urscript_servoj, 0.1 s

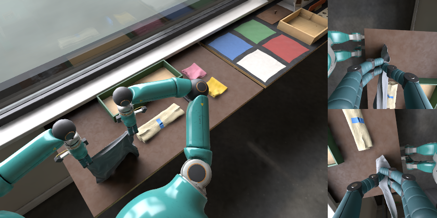R joints 130 74 -71 115 -63 99 83, 423 -166 266, 0 0 -100, -98 18 0, 0, tips 0 -4 143, 12 2 144, -12 6 146. L joints 140 57 -81 107 -61 92 81, 420 57 267, -1 0 -100, 100 0 -1, 0, tips 0 6 143, 12 -6 145, -12 -7 146. Torso joints 377. Base. Camera -88 33 1119, 48 -36 -80, -62 -78 -2
servoj([2.2748, 1.2960, -1.2427, 2.0019, -1.1081, 1.7308, 1.4491]) # right
rq_move(255) # right
set_thumb([0.000, -0.004, 0.143]) # right
set_index([0.012, 0.002, 0.144]) # right
set_middle([-0.012, 0.006, 0.146]) # right
servoj([2.4483, 0.9976, -1.4070, 1.8712, -1.0615, 1.6041, 1.4120]) # left
rq_move(255) # left
set_thumb([0.000, 0.006, 0.143]) # left
set_index([0.012, -0.006, 0.145]) # left
set_middle([-0.012, -0.007, 0.146]) # left
set_torso([0.377])
set_base([0.000, 0.000, 0.0000])

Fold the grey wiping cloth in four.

servoj([2.2707, 1.2549, -1.2493, 1.9931, -1.1222, 1.7158, 1.4751]) # right
set_thumb([0.000, 0.004, 0.139]) # right
set_index([0.012, -0.002, 0.142]) # right
set_middle([-0.012, -0.001, 0.142]) # right
servoj([2.4299, 1.0350, -1.4085, 1.8980, -1.0730, 1.5996, 1.3964]) # left
set_thumb([0.000, -0.002, 0.140]) # left
set_index([0.012, 0.000, 0.142]) # left
set_middle([-0.012, 0.001, 0.143]) # left
